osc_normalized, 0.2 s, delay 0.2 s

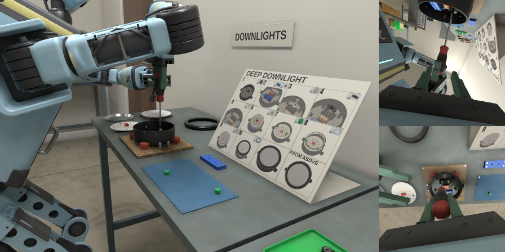R 423 -41 209, -1 1 -100, 26 -97 -1, 29. L 445 41 205, -22 -97 0, 97 -22 0, 46. Base. Camera 142 -955 335, 38 88 -28, 92 -39 1

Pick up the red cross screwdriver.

[0.000, -0.005, -0.001, -0.003, 0.002, -0.707, 0.99, 0.000, 0.000, 0.000, 0.000, 0.000, 0.000, 0.16, 0.000, 0.000, 0.000]
